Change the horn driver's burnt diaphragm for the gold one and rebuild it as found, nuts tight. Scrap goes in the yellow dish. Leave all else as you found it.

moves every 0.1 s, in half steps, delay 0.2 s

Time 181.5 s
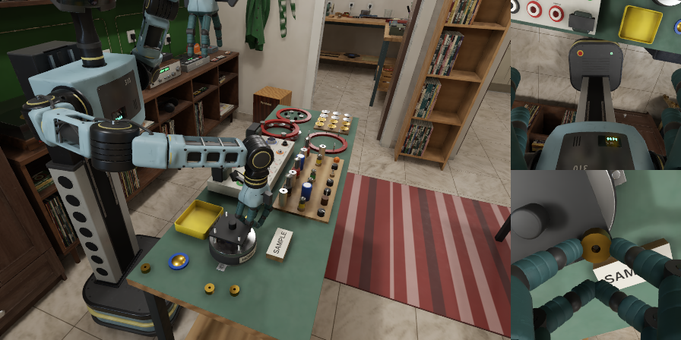C533 R504643402500600500564500577018t519483630i519517631m481504626r481494626e430575384 L467542464500600500482500402112t519566631i519434631m481434631r481566631e425520518

R503498527500350500500t500516494i500474488r500513494e510502518
R497498527500344500500t500515494i500475489m500489494r500511494e506500511
R490498527500342500500t500515495i500477490m500490495r500510495e505496507
R485498524500342500500t500514495m500491495r500509495e499502498
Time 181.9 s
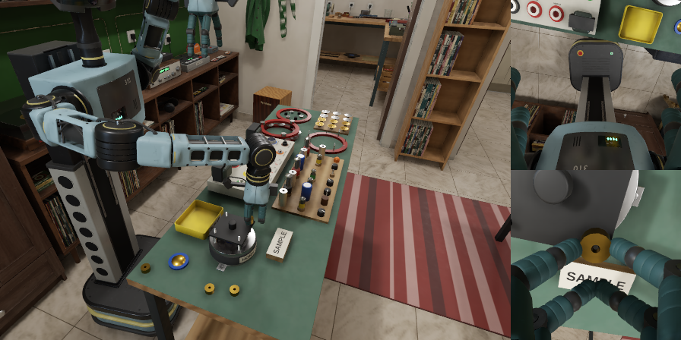C533 R505643406499600500490500599018t519483630i519517631m481505627r481494627e432576386 L467542464500600500482500402112t519566631i519434631m481434631r481566631e425520519

R482498521500342500500i500478491m500491496r500509496e493502492
R479498518500344500500t500513495i500479491m500492496r500508496
R475498513500342500500i500480492m500493497r500507497
R473498507500342500500t500512496
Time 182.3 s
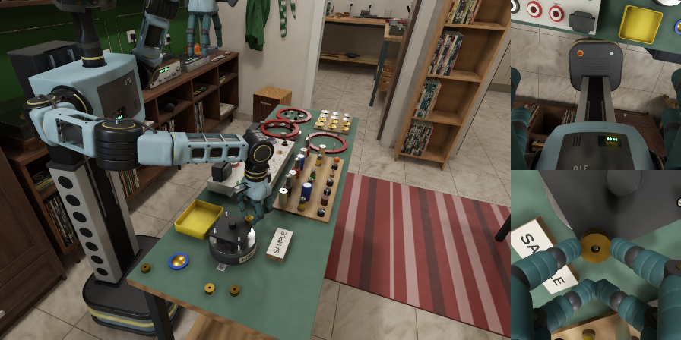C533 R503643409500600500416500554018t519483630i519517631m481505627r481494627e431576385 L467542464500600500482500402112t519566631i519434631m481434631r481566631e425520519

R471498502500342500500t500509497i500485495m500495498r500505498
R473498497500342500500t500503499i500495498m500498499r500502499
R476498493500358500500t500499500i500501500m500501500r500499500
R489498498500436500500t500497500i500503500m500503500r500497500
